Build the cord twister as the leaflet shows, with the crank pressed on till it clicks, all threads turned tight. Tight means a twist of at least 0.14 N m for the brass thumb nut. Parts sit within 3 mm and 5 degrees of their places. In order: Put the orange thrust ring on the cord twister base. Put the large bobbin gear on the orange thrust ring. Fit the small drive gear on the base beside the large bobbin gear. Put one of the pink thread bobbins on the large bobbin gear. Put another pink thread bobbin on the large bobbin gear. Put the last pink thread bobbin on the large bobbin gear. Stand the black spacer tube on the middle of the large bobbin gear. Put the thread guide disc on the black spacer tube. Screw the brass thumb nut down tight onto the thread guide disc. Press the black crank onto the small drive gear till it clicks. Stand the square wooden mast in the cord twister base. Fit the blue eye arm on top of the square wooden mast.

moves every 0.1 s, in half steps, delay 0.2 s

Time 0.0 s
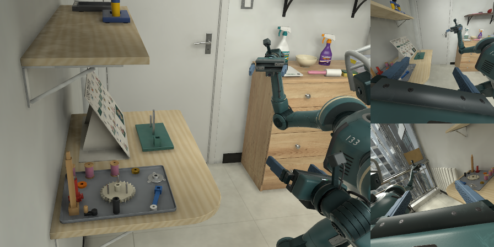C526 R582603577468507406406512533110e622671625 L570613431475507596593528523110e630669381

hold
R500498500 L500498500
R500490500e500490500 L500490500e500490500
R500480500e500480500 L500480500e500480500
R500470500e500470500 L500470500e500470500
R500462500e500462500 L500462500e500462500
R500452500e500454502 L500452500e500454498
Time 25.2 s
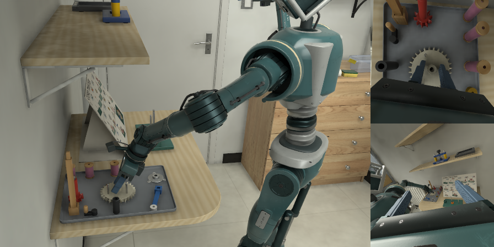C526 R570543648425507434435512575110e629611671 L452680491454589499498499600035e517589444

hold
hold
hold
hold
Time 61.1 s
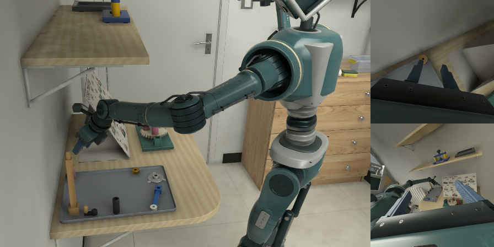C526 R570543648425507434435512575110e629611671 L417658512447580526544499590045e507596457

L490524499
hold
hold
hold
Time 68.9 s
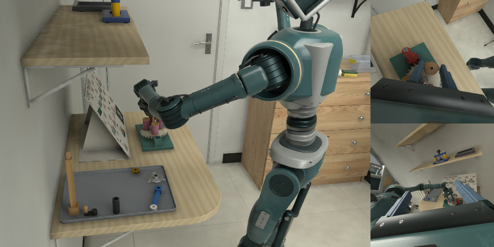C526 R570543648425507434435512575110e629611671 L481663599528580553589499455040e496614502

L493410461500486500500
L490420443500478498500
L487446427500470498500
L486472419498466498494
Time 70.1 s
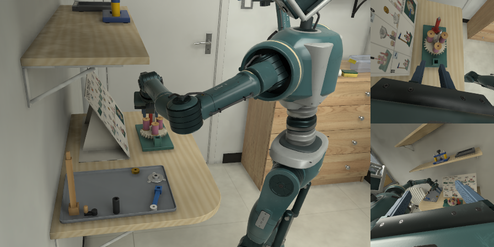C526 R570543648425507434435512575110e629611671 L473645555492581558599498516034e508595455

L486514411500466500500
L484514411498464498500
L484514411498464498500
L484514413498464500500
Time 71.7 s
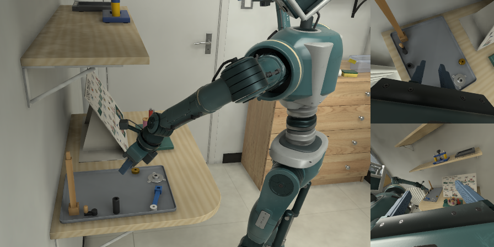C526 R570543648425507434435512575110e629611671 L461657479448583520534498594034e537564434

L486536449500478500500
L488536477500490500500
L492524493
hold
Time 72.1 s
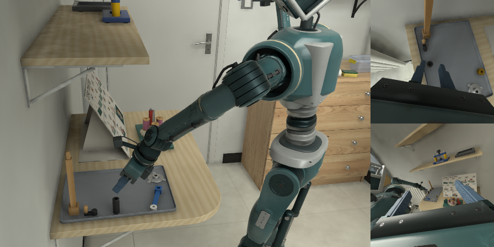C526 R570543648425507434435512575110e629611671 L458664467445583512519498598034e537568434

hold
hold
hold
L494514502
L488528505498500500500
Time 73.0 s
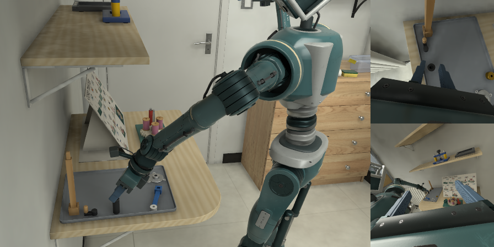C526 R570543648425507434435512575110e629611671 L455671467445583510518500598034e532572435

hold
L500502500
hold
L500500500500500500466
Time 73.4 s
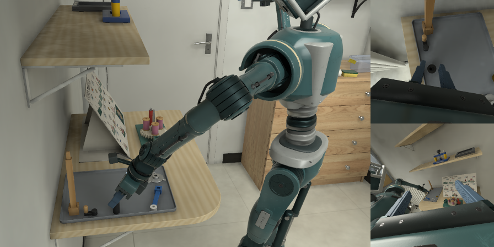C526 R570543648425507434435512575110e629611671 L455676468445583510518500598034e529576436

hold
hold
hold
hold
hold
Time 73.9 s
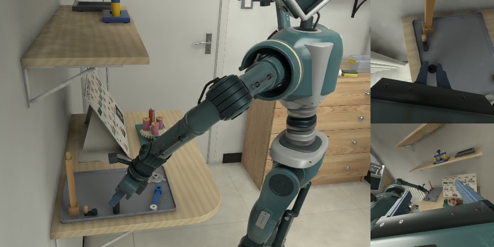C526 R570543648425507434435512575110e629611671 L455676467445583510518500598020e529576436

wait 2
L502482500
L501464508500502500500
L506450534500506500500
L509450569500512500500
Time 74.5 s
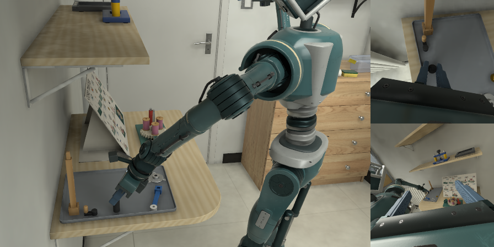C526 R570543648425507434435512575110e629611671 L455672468445583510518500598020e531574435

L511460591500516500500
L513472603500518500500
L514478607500518500500
L514476607500518500500
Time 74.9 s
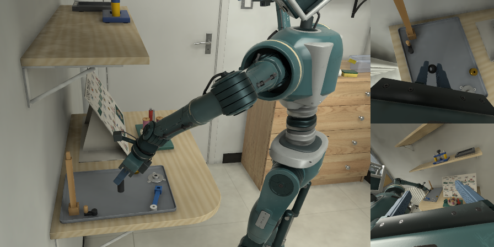C526 R570543648425507434435512575110e629611671 L457663486447583515528500596020e531574436

L516476605502518500500
L516478607502518500500
L514478605502518500500
L514476607500520500500
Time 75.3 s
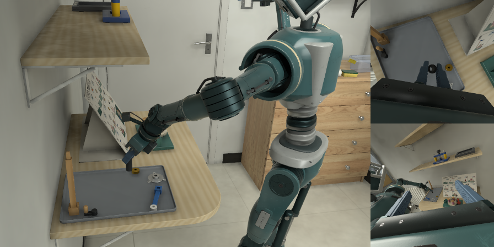C526 R570543648425507434435512575110e629611671 L461659508449583523541500591020e524579439

L514476605500518500500
L516478607500518500500
L516478605502518500500
L516476605502518500500
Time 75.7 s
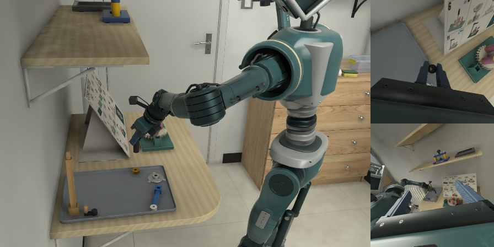C526 R570543648425507434435512575110e629611671 L463654528453583528551500586020e517585445

L514476605500518500500e449530563
L514478607500518500500e449526572
L514476607500518500500e452522575
L516476605502518500500e458520579
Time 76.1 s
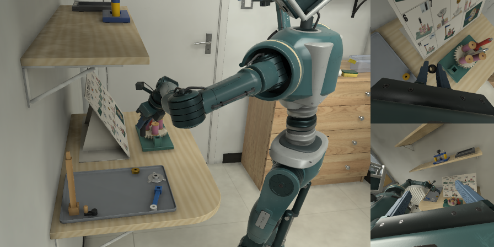C526 R570543648425507434435512575110e629611671 L467649553458583536564500577020e503594461

L516476605502518500500e462516583
L516478605500518500500e466514588
L517478603500518500500e469506590
L515478599500518500500
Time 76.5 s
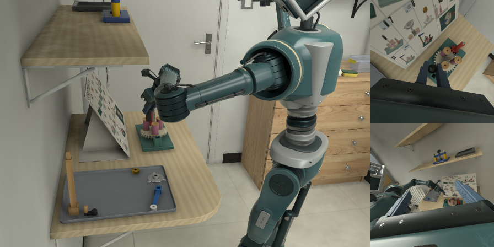C526 R570543648425507434435512575110e629611671 L470644573462583541572499569020e497597474

L512482577500514500500
L508486553502508500500
L504494526502504500500
L501498508
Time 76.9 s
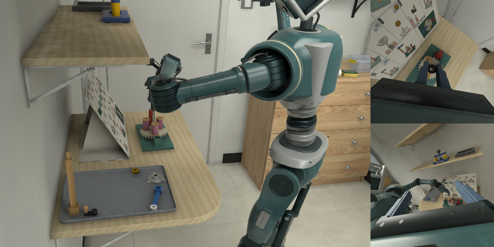C526 R570543648425507434435512575110e629611671 L473641591467583544580499560020e491598491

hold
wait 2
L498510498
L496520498
L498524500
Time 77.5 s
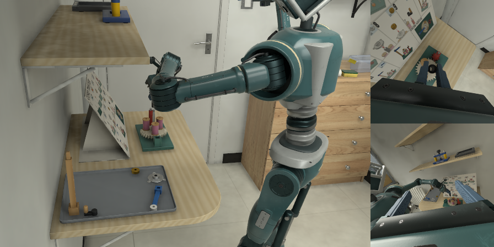C526 R570543648425507434435512575110e629611671 L473640594468583545581499559020e491598494

L500524500
L500524500
L500526500
L500536500
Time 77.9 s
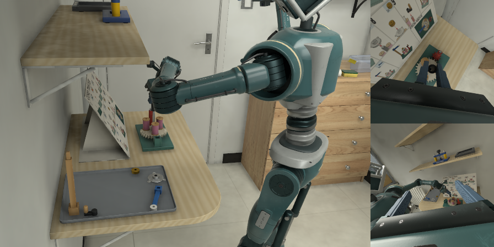C526 R570543648425507434435512575110e629611671 L473645593468583545580499559020e492600494

L500552498
L500560500
L500560498
L500544498
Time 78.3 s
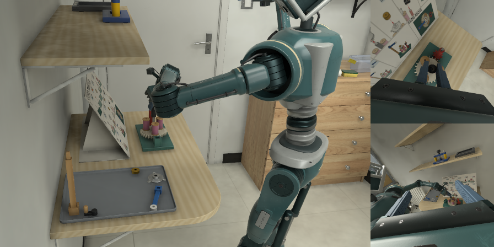C526 R570543648425507434435512575110e629611671 L473654593468583546581499559020e493605494

L500526498
L500512498
hold
hold
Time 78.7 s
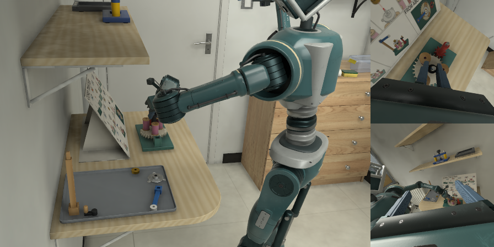C526 R570543648425507434435512575110e629611671 L473662593468583546580499559020e494608494

L500500500500500500500
hold
hold
hold
L500500500500500500510
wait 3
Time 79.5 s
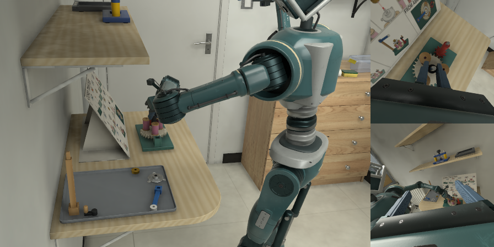C526 R570543648425507434435512575110e629611671 L473662593467583546580499559020e494608494

hold
hold
L507486490498500500500
L516470475
L524456452498498498500
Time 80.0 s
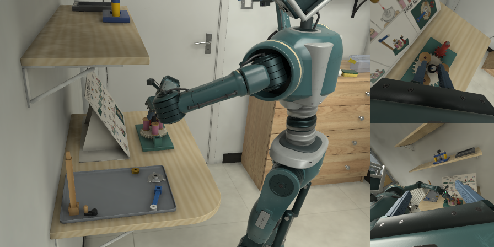C526 R570543648425507434435512575110e629611671 L473661593467583545580499559030e494607494

L529452428498496498500
L527468408498492498500
L521494397496490496506
L516512391494488494500
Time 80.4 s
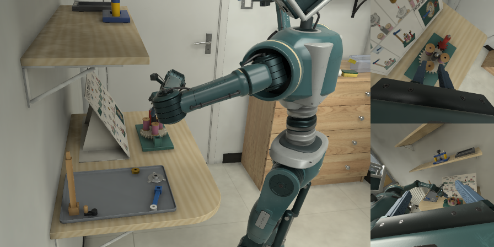C526 R570543648425507434435512575110e629611671 L479652579467584543579499562030e495602480

L512520391494488494500
L510524390494488496500
L510524390494486496500
L512524391494486496500
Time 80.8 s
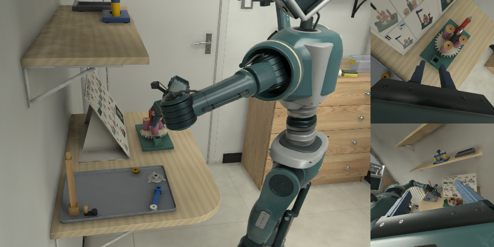C526 R570543648425507434435512575110e629611671 L481655559467586538574499568036e501599466

L512524393494488496500
L510524390494488494500
L510524392494488494500
L509530396494488496500
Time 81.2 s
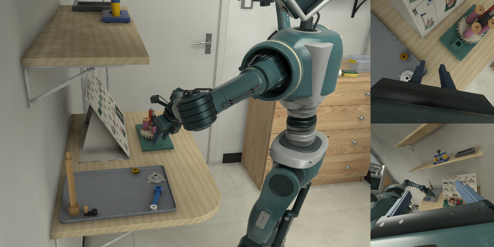C526 R570543648425507434435512575110e629611671 L484661533466589531566499575036e515588446

L507536406494488496500
L500540440
L494540475
L494526496
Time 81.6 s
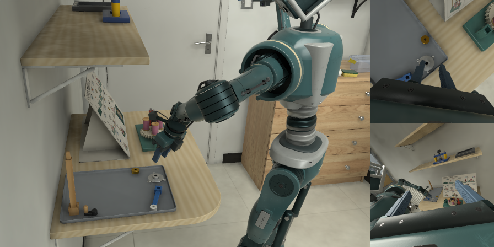C526 R570543648425507434435512575110e629611671 L485668514467591525560500580036e524579439

L498510500
hold
hold
hold
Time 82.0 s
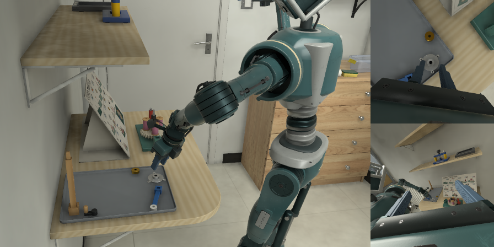C526 R570543648425507434435512575110e629611671 L485671513467591525560500580036e523581440

L492514505
L485530509500498500500
L485544507
L490548505
L494538504
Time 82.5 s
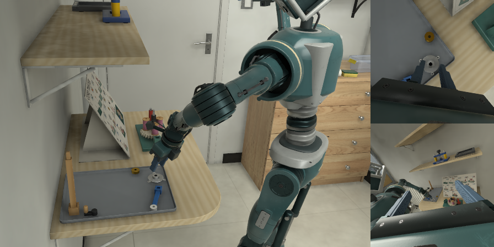C526 R570543648425507434435512575110e629611671 L483674514467591525559500581036e521583441

L498524502
L500512500
hold
hold
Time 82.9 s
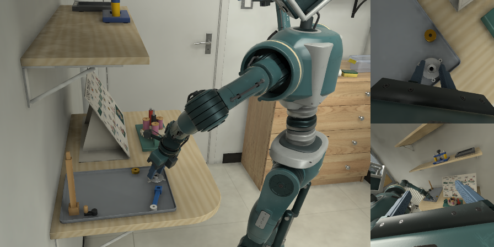C526 R570543648425507434435512575110e629611671 L481682515467591525559500581036e518588444

L500498500500500500464
hold
hold
hold
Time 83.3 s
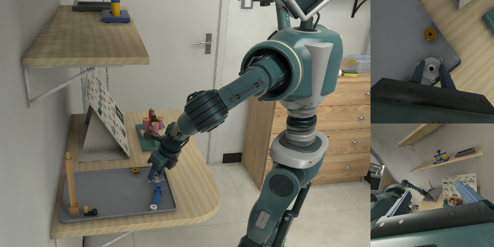C526 R570543648425507434435512575110e629611671 L482683515467591525559500581027e518588444

hold
hold
L500482502
L497460508500504500500
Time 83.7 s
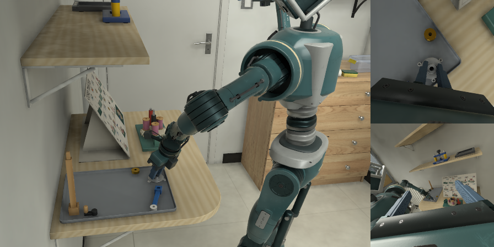C526 R570543648425507434435512575110e629611671 L482682515467591525559500581022e518588444

L496444532500514500500
L494440558500524500500
L492444580500532500500
L490454587500536500500e466522532
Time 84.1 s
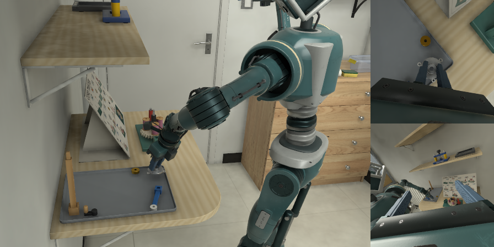C526 R570543648425507434435512575110e629611671 L481674520468591527564500577022e519586443

L489458591502536500500e459522541
L489458591502536500500e457518547
L492458590500536500500e456520553
L492458590500536500500
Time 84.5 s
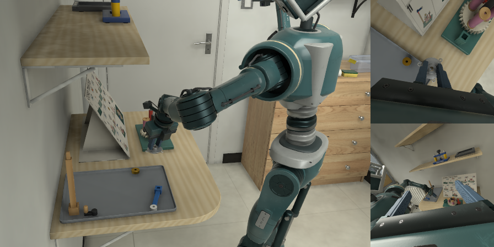C526 R570543648425507434435512575110e629611671 L479663540478591536584499555022e510591452

L490458589500538500500
L490460589500538500500
L492460590502536502500
L492460588502536502500
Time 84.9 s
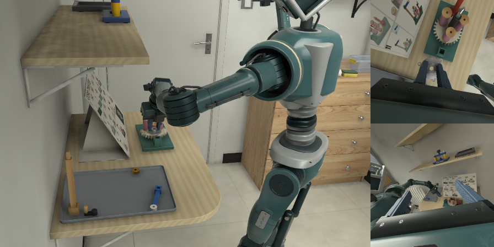C526 R570543648425507434435512575110e629611671 L477655557487591540594499533022e503594462

L490456587500536500500
L492460588500536500500
L493470592500534500500
L494484590500530502500
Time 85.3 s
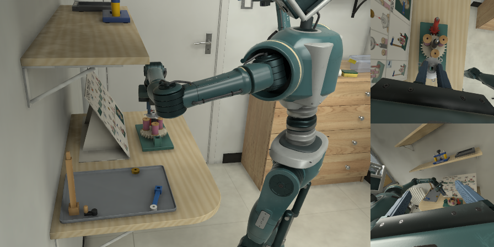C526 R570543648425507434435512575110e629611671 L475645578499591542600499503022e493596482

L497506570500520502500
L501522542
L503520518
L502506504502500500500
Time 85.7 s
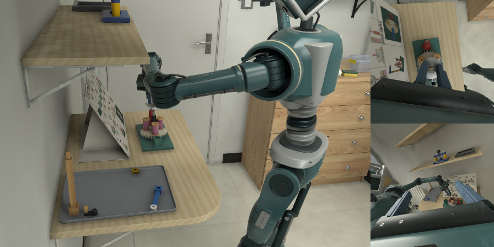C526 R570543648425507434435512575110e629611671 L474645593505591542599500488022e490597498

L500500500
hold
hold
L498510500
L498520500500498498500
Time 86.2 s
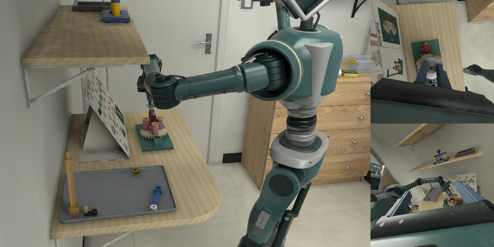C526 R570543648425507434435512575110e629611671 L475646594505590542599500488022e491598498

L498524500
L500524500
L500524500
L500524500
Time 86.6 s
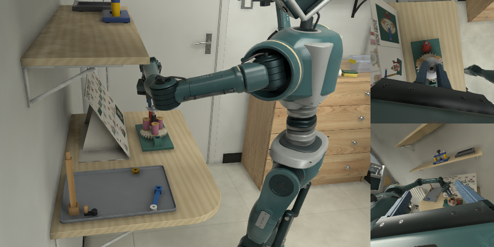C526 R570543648425507434435512575110e629611671 L474650594506590542599499489022e491599498

L500522500
L500518498
L500510500
hold
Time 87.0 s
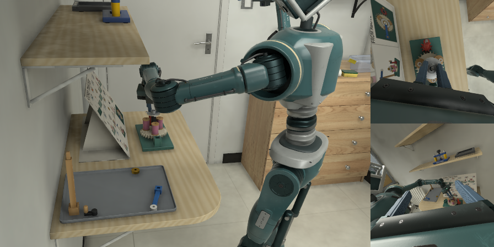C526 R570543648425507434435512575110e629611671 L474655594506590542599499489022e491601499

hold
L500500500500500500510
L500500500500500500509
hold
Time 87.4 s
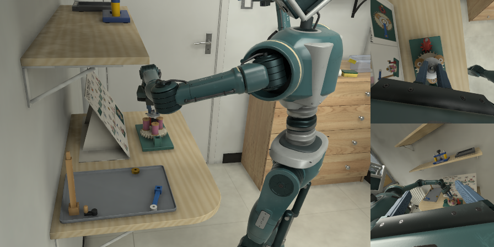C526 R570543648425507434435512575110e629611671 L474656594506590542599499489023e492602499

hold
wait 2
L499486486
L496474468498498500500
L491478435492494499500
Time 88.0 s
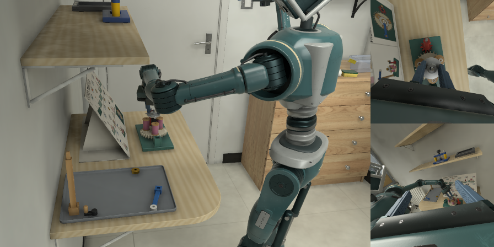C526 R570543648425507434435512575110e629611671 L474656594506590542599499489031e492601498

L489494407486488497511
L488510391482484497500e511478425
L488522387480482499500
L488528385480480499500
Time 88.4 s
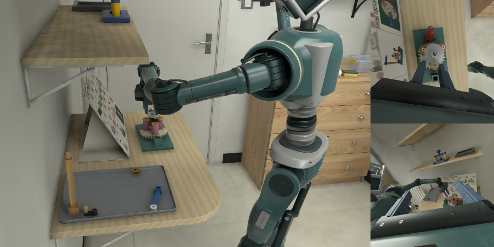C526 R570543648425507434435512575110e629611671 L473652581504592538600498494036e492599489

L488530385480480497500
L486528387478480496500
L486526387478482498500
L488526387478482498500
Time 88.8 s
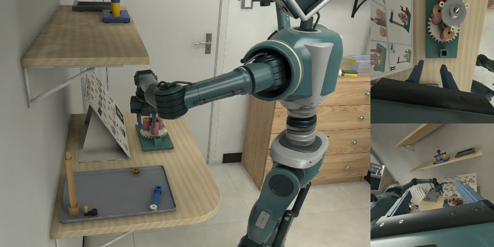C526 R570543648425507434435512575110e629611671 L470657557502597525600496508042e496595474

L490528387480480499500
L488532391480480499500
L489538401482482497500
L490542439486488499500
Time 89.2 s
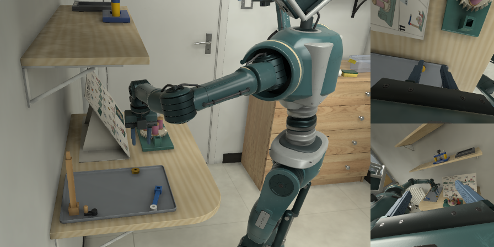C526 R570543648425507434435512575110e629611671 L468663533500599510597497523042e502593463

L494544475
L496528498
L498510500500500500500
hold
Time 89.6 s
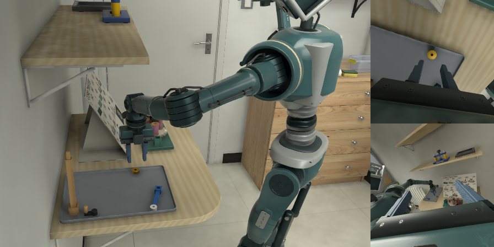C526 R570543648425507434435512575110e629611671 L466672519501600501595499532042e504594459

hold
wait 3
L498510506500494500500
L495524512500488500500
L495542514500484500500
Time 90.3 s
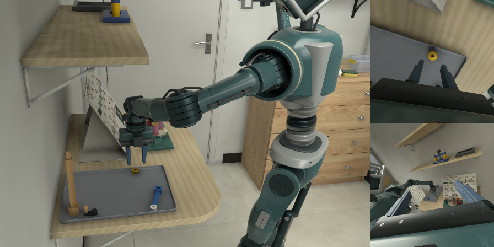C526 R570543648425507434435512575110e629611671 L466673519501600501595499532042e504594460

L493550514500484500500e486516527
L497542508500490500500
L498526504
hold
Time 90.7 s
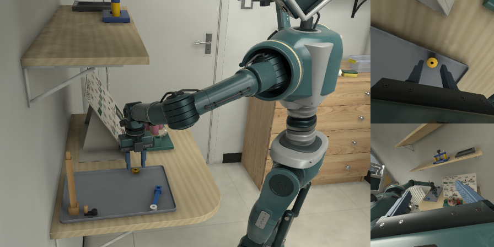C526 R570543648425507434435512575110e629611671 L464682522501600500591499542042e501598465

hold
L500500500
L500500500500500500460
L500500500500500500460
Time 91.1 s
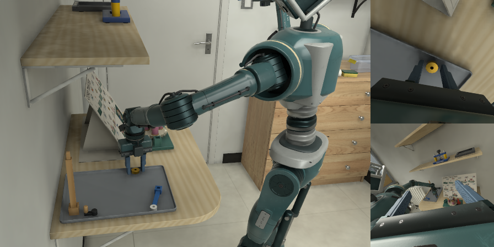C526 R570543648425507434435512575110e629611671 L464684522501600501590499543042e501598465

L500500500500500500460
hold
hold
hold
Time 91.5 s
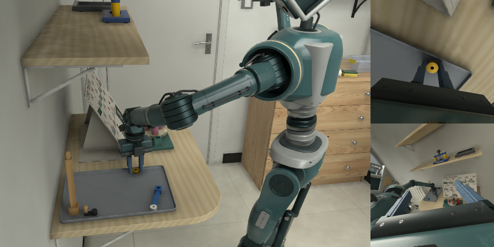C526 R570543648425507434435512575110e629611671 L464684522501600501590499543028e501598465

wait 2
L500480500
L500462502500496500500
L501452514500486500500
L504454526500474500500
L506464534500466500500
